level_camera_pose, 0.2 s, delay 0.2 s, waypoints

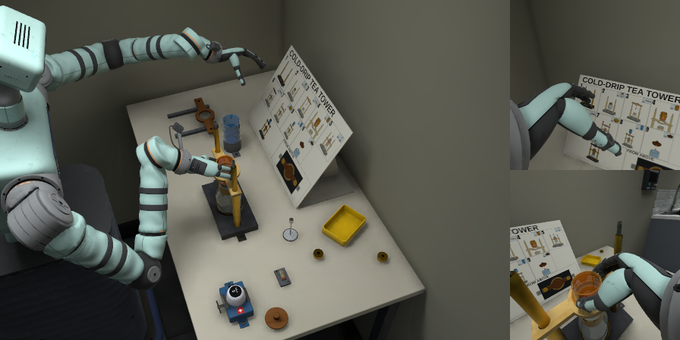R -97 1055 955, 46 65 60, 80 -1 -60, 45, tips 13 9 105, 18 68 106, 4 66 106. L -19 973 1245, 64 64 -43, -56 0 -83, 81, tips 13 11 103, 18 -89 104, 3 -89 105. Base. Camera 2012, -1 75 67, 100 1 0
R476764489546565560580499440045t500500500i500500500m500500500 L495743561564564457444500417081t500500500i500500500m500500500 B500500500

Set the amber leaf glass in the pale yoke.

R476764489546565560580500440049t500498500i500503500m500503500 Lm500501501
